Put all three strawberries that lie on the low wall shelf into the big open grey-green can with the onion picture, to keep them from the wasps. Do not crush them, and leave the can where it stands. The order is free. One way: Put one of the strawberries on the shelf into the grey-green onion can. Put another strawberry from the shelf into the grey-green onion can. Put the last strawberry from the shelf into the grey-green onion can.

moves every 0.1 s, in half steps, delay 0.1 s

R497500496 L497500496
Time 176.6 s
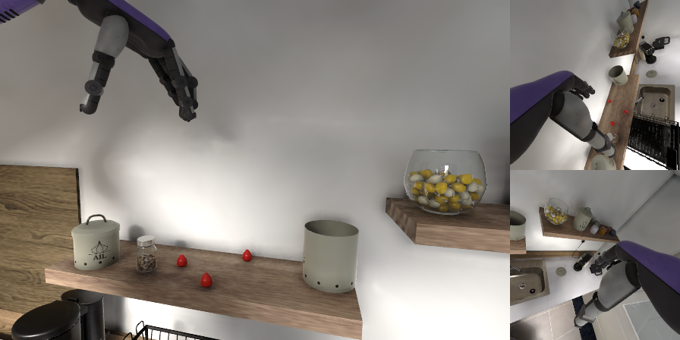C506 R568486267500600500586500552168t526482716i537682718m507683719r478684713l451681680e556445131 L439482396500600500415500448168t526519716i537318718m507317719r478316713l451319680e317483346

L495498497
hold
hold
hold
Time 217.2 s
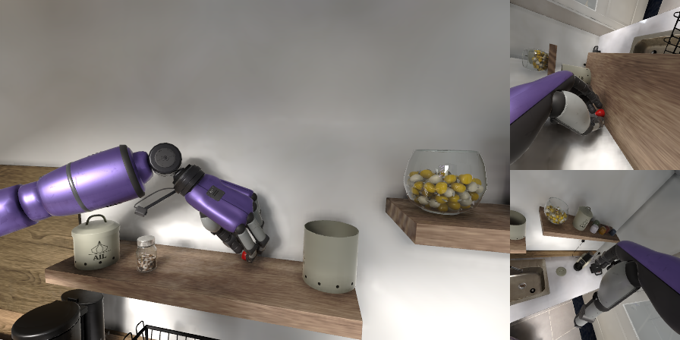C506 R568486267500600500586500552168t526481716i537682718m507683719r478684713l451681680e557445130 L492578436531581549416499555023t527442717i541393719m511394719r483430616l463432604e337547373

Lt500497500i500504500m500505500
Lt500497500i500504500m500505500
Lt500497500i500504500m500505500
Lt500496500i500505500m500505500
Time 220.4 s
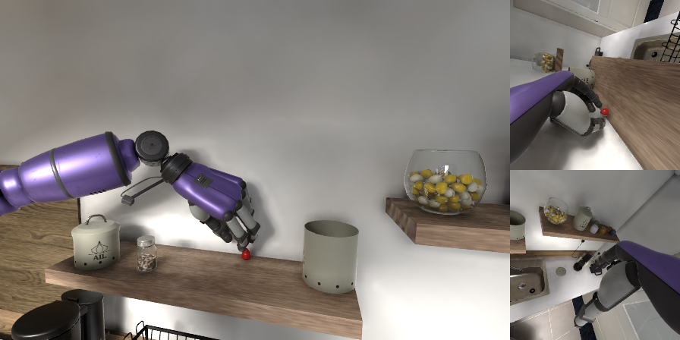C506 R568486267500600500586500552168t526481716i537682718m507683719r478684713l451681680e557445130 L486570436533581549416501555033t526448718i542388719m511388719r483429615l462432604e330538370

L491500496500500500500
hold
L491500498
L496502501t500499500i500501500m500501500
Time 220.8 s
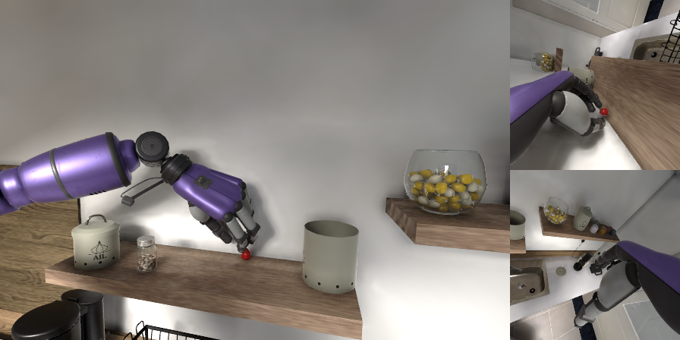C506 R568486267500600500586500552168t526481716i537682718m507683719r478684713l451681680e557445130 L486570436532581549416500555034t526448718i542388719m511388719r483429615l462432604e330538370

L509508502
L519516504
L524524505
L520530506502498502500t500494500i500504500m500505500
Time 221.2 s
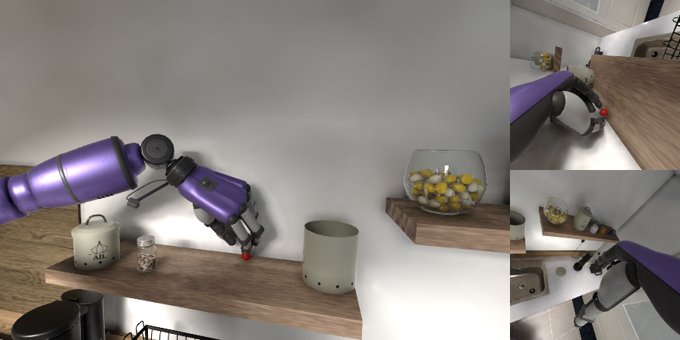C506 R569487267500600500586500552168t526481716i537682718m507683719r478684713l451681680e557445130 L490573437532581549416500555032t526447718i542389719m511389719r483429615l462432604e335545372

R495498497 L509528502
L500518498t500495500i500504500m500505500
Lt500495500i500504500m500505500
L491500498t500495500i500504500m500505500
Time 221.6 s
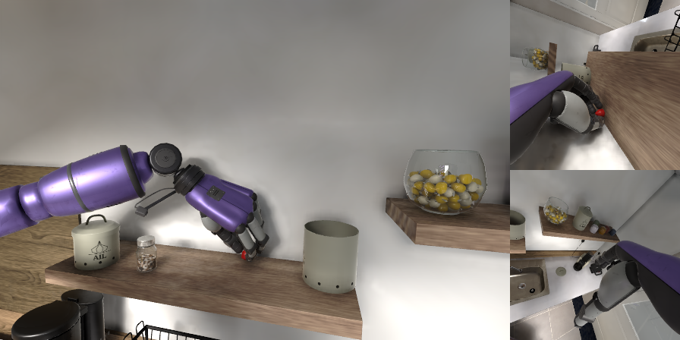C506 R568486267500600500586500552168t526481716i537682718m507683719r478684713l451681680e557445130 L492578437531581550416499554019t527440718i542394719m511396719r483429615l462432604e337547373

Lt500495500i500505500m500506500
Lt500499500i500501500m500506500
Li500499500m500506500
Lt500496499i499501500m500501499
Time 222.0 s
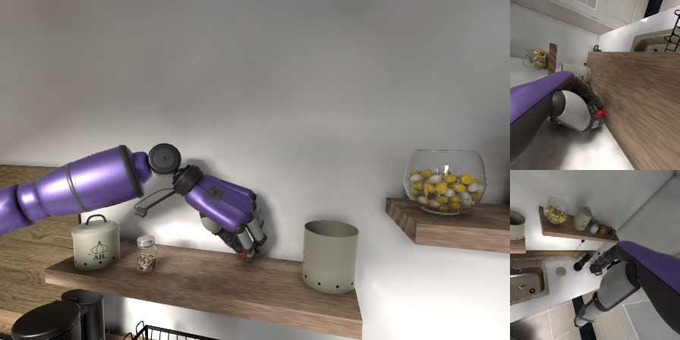C506 R569487267500600500586500552168t526481716i537682718m507683719r478684713l451681680e557445130 L492578437531581550416499554013t526438718i542397719m511402720r483429615l462432604e337547373

L491496498t500494498i499503499r500500497l501499497
L492484493498496498500r500500495l501499495
L493464485495490497500m499502499r500500495
L493442475493484495500i500501500r500499495l500499496
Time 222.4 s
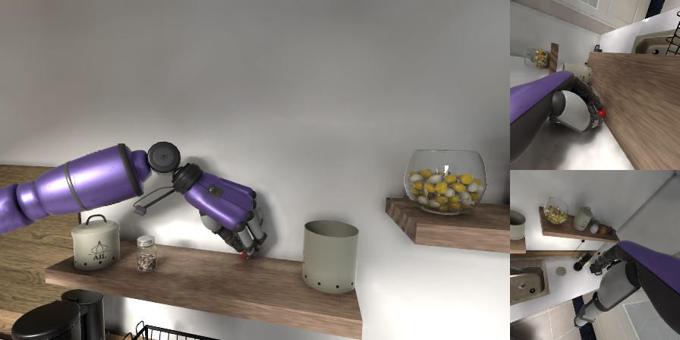C506 R568487267500600500586500552168t526481716i537682718m507683719r478684713l451681680e557445130 L492574436530582549414501551006t526433717i541399719m511402719r483429611l463431600e336546373

L495428466491478496500m500501500l500499497
L499426467491476496500t500499501i501502501m500504501r500500506l500501506
L500456480495484497500i501503501
Lt500498501i500504500m500505500
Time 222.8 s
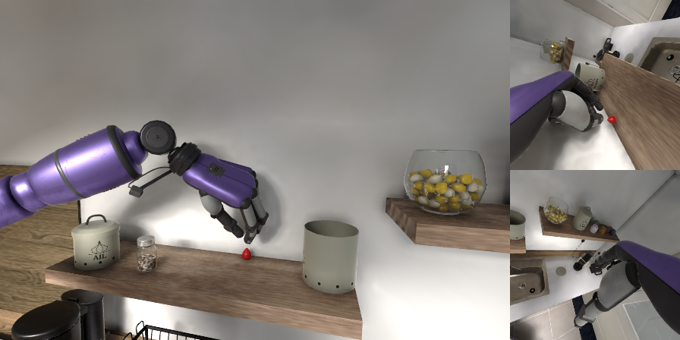C506 R568486266500600500586500552168t526481716i537682718m507683719r478684713l451681680e557445130 L492561430525584549407506537003t526432717i542400719m511405719r483429612l462431602e338545373

L496504501500502498500t500497501i500506500l501500501
Lt500496500i500506500
Li500505500
Lt500496498i499501499m500502499r500500499l500500498
